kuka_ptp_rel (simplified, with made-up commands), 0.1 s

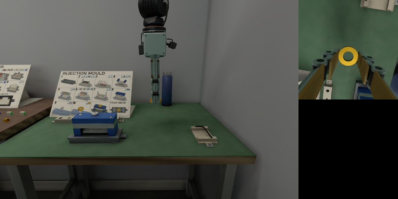R joints 38 48 92 -1 39 54, 705 -527 929, 1 -2 -100, -100 2 -1, 48. Torso joints 167. Base. Camera 97 -494 1089, 96 -1 -28, -1 -100 -1

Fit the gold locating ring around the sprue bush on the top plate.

PTP_REL {A1 -0.90, A2 -1.26, A3 3.02, A4 0.01, A5 -1.77, A6 0.89}
GRIP(45.5)
